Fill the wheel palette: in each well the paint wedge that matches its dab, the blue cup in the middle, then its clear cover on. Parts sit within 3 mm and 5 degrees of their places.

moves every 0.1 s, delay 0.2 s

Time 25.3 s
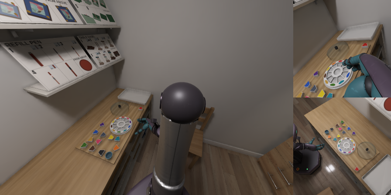C536 R490641358413549504506504600096t515488623i521606624m504606625r487607622l472604602e527537296

hold
B501498503
B503493513
R501500500 B506485526
B509477539
B513471550
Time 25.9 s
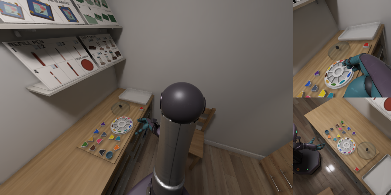C536 R491641359413549504506503600096t515488623i521606624m504606625r487607622l472604602e527537296

B516466560
B518461568
B519458574
B520456578
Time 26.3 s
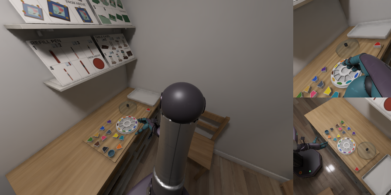C536 R491641358413549504506504600096t515488623i521606624m504606625r487607622l472604602e527537296

B521455580
B521455579
B520457576
B519460571
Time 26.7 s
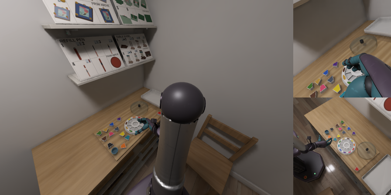C536 R490641358413549504506504600096t515488623i521606624m504606625r487607622l472604602e526537296

B517465563
B514470553
B510476542
B507483530
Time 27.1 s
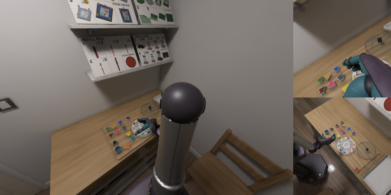C536 R490641358413549503506504600096t515488623i521606624m504606625r487607622l472604602e526537295

B504490517
R499499498
hold
hold
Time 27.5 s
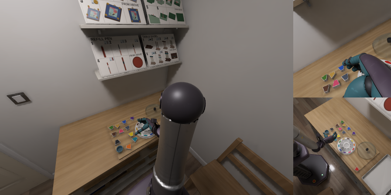C536 R490641358413549503506504600096t515488623i521606624m504606625r487607622l472604602e527537295

hold
hold
hold
Ri499500500m500495500r500499500
Ri497500500m500471496r500482501l500495503
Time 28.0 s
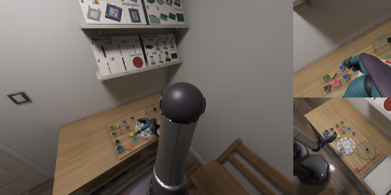C536 R490641358413549504506504600096t515488623i521606624m504606625r487607622l472604602e527537295

Ri495500500m501446477r501452490l503467506
Ri495500500m502447460r502437461l507440489
Rm502468455r502455449l507442460
Rr502481459l502469454
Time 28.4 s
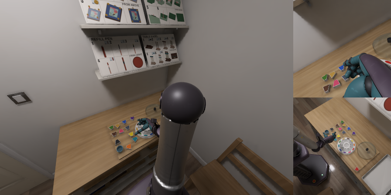C536 R490641358413549504506504600077t515488623i517605624m505554604r488558611l476570608e527537295

Rr501497482l501494469
Rm500499496r500500496l501501491
Rr500501495l501500496
Rr500500498
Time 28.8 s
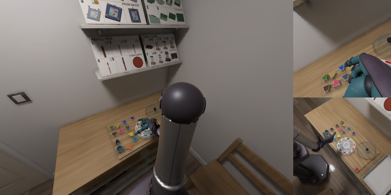C536 R490641358413549504506504600072t515488623i515605624m506544575r490539570l479539562e527537295

R501501500r500500498
R505507503499499498500r500500499
R510517508498498495500
R517530514497497492500
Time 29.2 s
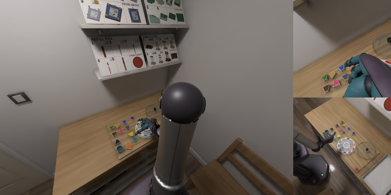C536 R491642359413550503506504600072t515488623i515605624m506543574r490540567l479539560e527537296

R523541517496495489500
R529551518495494487500e515522550
R532556515494493486500e518526550
R532556512494493487500e519528547
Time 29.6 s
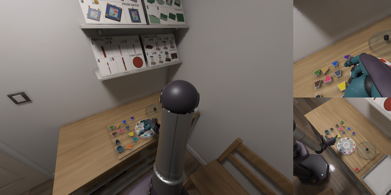C536 R497654363419559497502508600072t515488623i515605624m506543574r490540567l479539560e529542309

R529550508495493488500e516526540
R523540504496494491500
R515525501498496494500
R508513500
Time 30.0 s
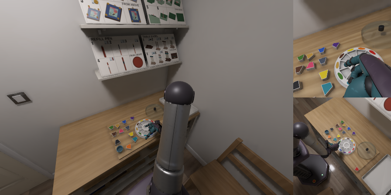C536 R507671366428568487495514599072t515488623i515605624m506543574r490540567l479539560e535551323

hold
hold
hold
hold
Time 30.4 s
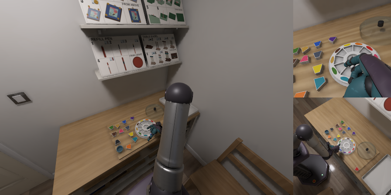C536 R509675367430570485494515599072t515488623i515605624m506543574r490540567l479539560e536553326

hold
R500499498
hold
R500498498
hold
R500499499
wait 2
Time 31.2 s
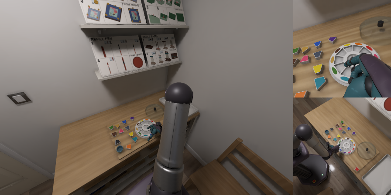C536 R509674366430570485494515599072t515488623i515605624m506543574r490540567l479539560e536552325

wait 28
R499499500t500501501i500498501
R494499505501496499500t500512502i500483502
R487499514503491497500t500512501
R474499528505483495500t500513501i500487500
R462499540508476494500t500508500i500492499
R451502548510471493500i500496500
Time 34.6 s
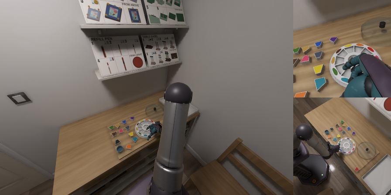C536 R507674369433572483489513598054t515497624i515589626m506543574r490540567l479539560e534553327

R446507548512470493500t500503498i500496500
R444519537511474495500t500501499
R447530522509480497500t500509500i501487499m500500499r500500498l500501499
R457537505506488498500t500504500i500499500m500500501r500500499l500501500
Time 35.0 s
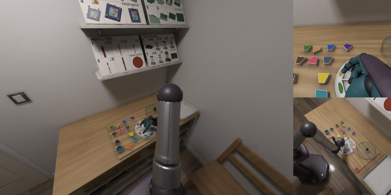C536 R492676383446579471459505591044t515505624i515584625m506543574r490540567l479539560e526560335

R468537495i500499500m500500501
R479530491t500501500i499506500r500500501e498520516
R487521491
R493511494m500500499
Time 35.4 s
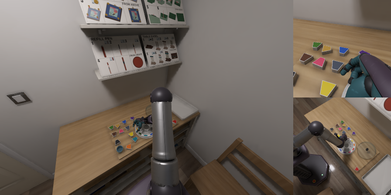C536 R478687386452582469446501584037t515510624i515580625m506543575r490540566l479540560e522569342

R498505497500500500500
hold
hold
hold
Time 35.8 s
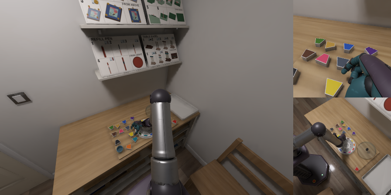C536 R476692384452582469446500584037t515511624i515582625m506543574r490540566l479540560e522571344

R498504497t500505500i500495500
R495509495
R492515493i500495500
R490518492t500504500i500495500
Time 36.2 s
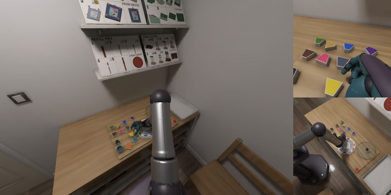C536 R475693384452582469446501584032t515514624i515579625m506543574r490540566l479540560e522571345

R491516493t500504500
R493512494i500496500
Rt500504500i500496500
Rt500504500i500496500
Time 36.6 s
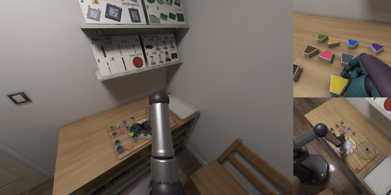C536 R472698382452582469446501584026t515518624i515574625m506543574r490540566l479540560e521575347

Rt500504500i500496500
R500500499t500501500i500501500
Rt500506499i501494499r500500499l500500499
R500499499t501512497i502488497m500500497r500500497l500500497
R500492499t501517496i502483496l501500497
R502485502m500500497r500500497
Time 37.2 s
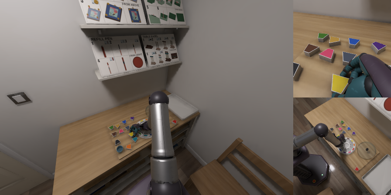C536 R472699381452582469446501584021t515521624i515572625m506543574r490540566l479540559e521576347

R512479514i502483496m500500497r500500497l501501498
R523479528m500500497l500500498
R535484542t501516496m500500497r500500497l500500498
R541491550m500500497r500500497l500500498
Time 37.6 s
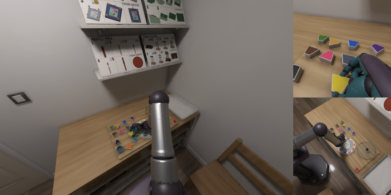C536 R473695384452582469446500584020t515522624i516571625m506543569r490540562l479540556e522573345

R544497554
R543499553t502516496i501484496m500500497r500501497l500501498
R538500547
R532500539
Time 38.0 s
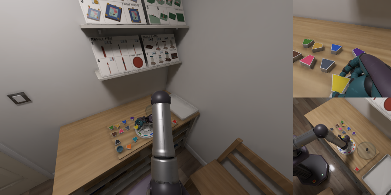C536 R486692400452582469446501584020t515522624i516571625m506543566r490540559l479540554e524578349

R524501528m500501498r500501499l500501498
R516502519
hold
R504501504m500501499r499501499
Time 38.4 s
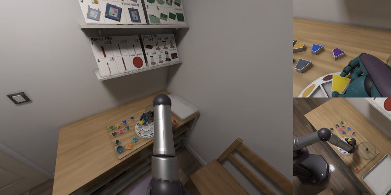C536 R496692412452582468446501584020t516522624i515571625m506544563r490541557l478541552e527585352

hold
hold
hold
hold
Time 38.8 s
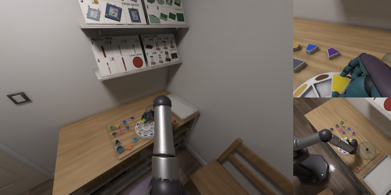C536 R497693414452582469446501584021t516522624i515571625m506545562r490542556l478542551e527586353

R499500499
R499501499500499500500
R499503499
R500504499
R500504500
R500504500e504504501
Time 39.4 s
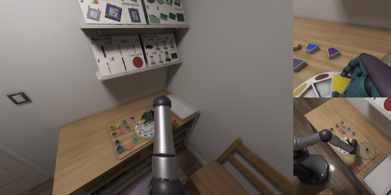C536 R497694414452582468445501584021t516522624i515571625m506545562r490542556l478542551e527587353

R500504499
R500504499
Rt500516496r500501500
R500501499
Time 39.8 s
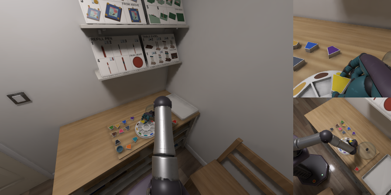C536 R497695415452582468445501584021t516522624i515571625m506545562r490542556l478542551e528588353

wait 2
R500499499t500508499i501492499
R500498499t501500500i500499500
Rt500498500i500502500
R499497499t500496500i500504500
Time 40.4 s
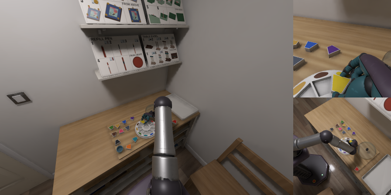C536 R497696415452582468445501584022t515521624i514572625m506545562r490543556l478542551e528588353

R497490498t500490500i500510500m500499503r500499502l500499501
R491484497t500490500i501510500m500499506r500500504l501497503
R472482495501498499500t500493500r500499503l500499504
R452485492501497499500m500500506r500498506l500499503
R434491488502496498500m500500506r500498505l501500506
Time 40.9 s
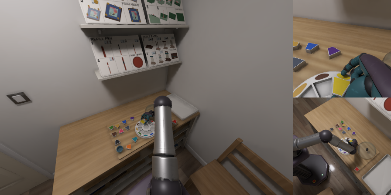C536 R496693414452582468445501584036t515512624i515581625m506544566r490542559l478540553e526585352

R426495487502496498500r500499505e465489493
R423498486502496498500m500500503r500500502e464493493
R422498486502497498500r500500502l500500501e463496493
R422499486502497498500e461499493
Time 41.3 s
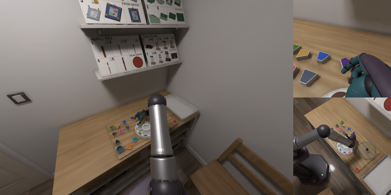C536 R476690411455583468442500581038t515510624i515583625m506544573r490540565l479539559e515581350

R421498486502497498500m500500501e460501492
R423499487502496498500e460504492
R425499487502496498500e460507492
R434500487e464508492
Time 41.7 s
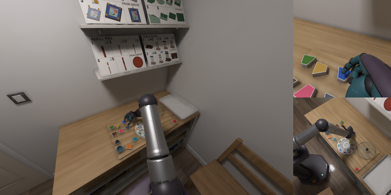C536 R450690407458585468439500579038t515510624i515583625m506544574r490540566l479539559e503581347

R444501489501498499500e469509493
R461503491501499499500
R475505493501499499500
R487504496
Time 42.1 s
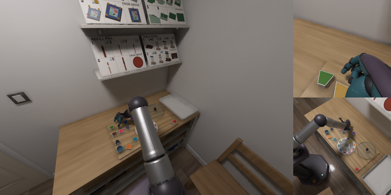C536 R429690403461586467436500577038t515510624i515583625m506544574r490540566l479539559e492583345

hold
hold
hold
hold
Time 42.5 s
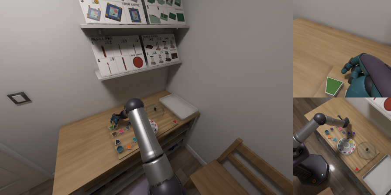C536 R424692402462587468436500577038t515510624i515583625m506544574r490540566l479539559e490584344

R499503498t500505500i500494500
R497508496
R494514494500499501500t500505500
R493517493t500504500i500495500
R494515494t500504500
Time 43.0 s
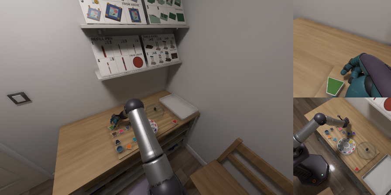C536 R423694401462587468435500576031t515515624i515578625m506544574r490540566l479539559e490586345

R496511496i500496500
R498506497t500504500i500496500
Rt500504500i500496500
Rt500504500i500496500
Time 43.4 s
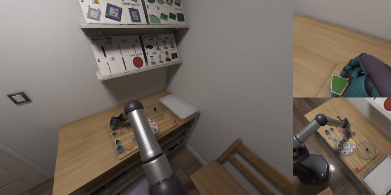C536 R421698399462586467435500576025t515519624i516573625m506544574r490540566l479539559e489589346

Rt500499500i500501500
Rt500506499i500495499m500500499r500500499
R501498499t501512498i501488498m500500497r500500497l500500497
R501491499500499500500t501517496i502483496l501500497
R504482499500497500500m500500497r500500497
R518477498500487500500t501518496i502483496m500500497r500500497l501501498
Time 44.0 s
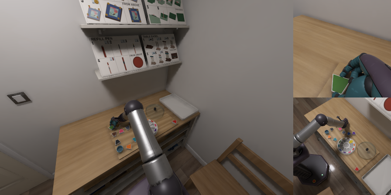C536 R421698399462586467435500576021t515522624i516570625m506544572r490540564l479539557e489589346

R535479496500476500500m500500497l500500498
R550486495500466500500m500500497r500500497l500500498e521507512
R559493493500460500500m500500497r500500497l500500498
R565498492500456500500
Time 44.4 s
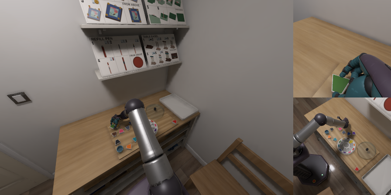C536 R429692398469587461420499560020t515522624i516570625m506544568r490540561l479540555e492586346

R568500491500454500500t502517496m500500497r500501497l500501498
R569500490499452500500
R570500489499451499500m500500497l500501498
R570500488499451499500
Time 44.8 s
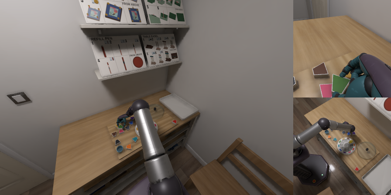C536 R451691395492587451401499515020t515522624i516570625m506544565r490541557l478541552e498594352

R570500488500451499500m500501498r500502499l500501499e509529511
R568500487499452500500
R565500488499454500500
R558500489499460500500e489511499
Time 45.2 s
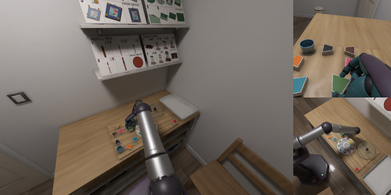C536 R474691392519587455408500461021t515522624i516570625m506545563r490542556l478542551e501603355

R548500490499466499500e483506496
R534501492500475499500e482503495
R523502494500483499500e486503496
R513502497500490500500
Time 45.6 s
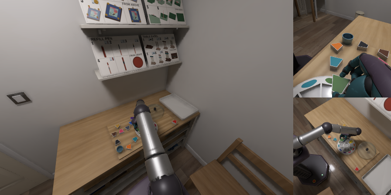C536 R491692390536587466430500428021t515522624i516570625m506545562r490542556l478542551e498604354

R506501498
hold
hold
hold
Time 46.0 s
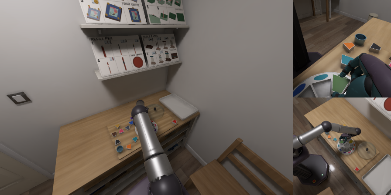C536 R494692389538587469437500422021t515522624i516570625m506545562r490542556l478542551e496605354

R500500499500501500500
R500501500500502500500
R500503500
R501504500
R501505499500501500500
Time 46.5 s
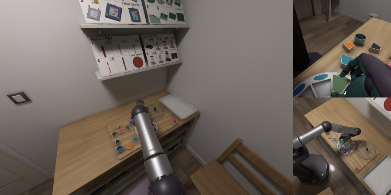C536 R494693389538587468436500423021t515522624i516570625m506545562r490542556l478542551e496605354

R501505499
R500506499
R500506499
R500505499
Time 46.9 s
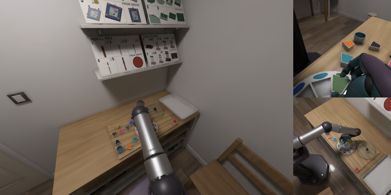C536 R494694389538587468435500424021t515522624i516570625m506545562r490542556l478542551e496607354

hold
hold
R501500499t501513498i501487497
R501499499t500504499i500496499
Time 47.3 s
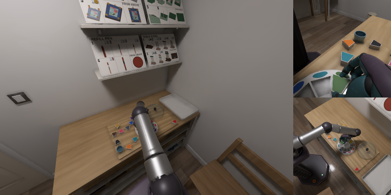C536 R494696389538587468435500424021t516522624i516570625m506545562r490542556l478542551e496608354

Rt500499500i500501500
R500497499t500497500i500503500
R498490499501500502500t500495500i501505500
R492482500504500505500t500488500i500512500m500499505r500500503l500498504
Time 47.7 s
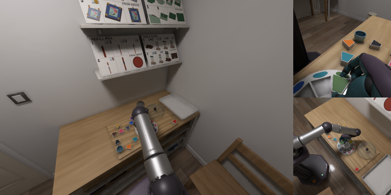C536 R494696389538587468435500424024t515520624i515572625m506545562r490542556l478542551e496607354

R475480503511500513500t500491500i500510500m500498507r500499504l500499503
R456483506519500522500i499506500m500499508r500498507l501498506
R440489508526500530500t500499500m500500506r500499504l501500503
R432494509530500535500m500500505r499500504l500500503
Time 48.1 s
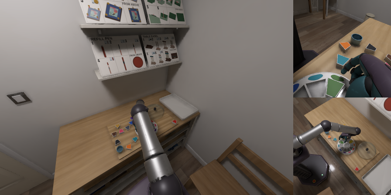C536 R487691391527593476435500424038t515510624i515583625m506543569r490541560l478540555e495598352

R430497509532500536500r500500502l500500502e509457485
R430498509531500536500r500500502e515467490
R435499509530500534500r500500502
R441501509527500531500r500500502l500500501
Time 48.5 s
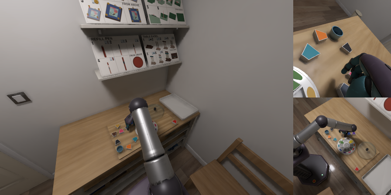C536 R463690395489599509436500423038t515510624i515583625m506543574r490541564l478540558e496583347

R451502508523500526500r500499501
R460504507518500521500
R471505506512500515500l501499501
R481507505507500509500
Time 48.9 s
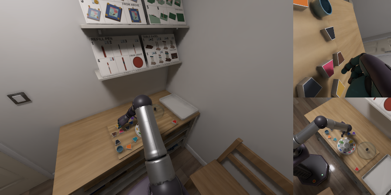C536 R444690399460585534436500423038t515510624i515583625m506543574r490540566l478540559e501581347

R490505503504500505500
hold
hold
hold
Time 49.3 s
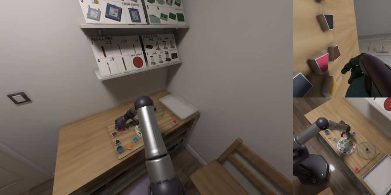C536 R439692400453579539436500423038t515510624i515583625m506543574r490540566l479539560e502584349

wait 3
R501499500
hold
hold
R498504502t500505500i500495500
R495508504500501500500
R492514507i500495500
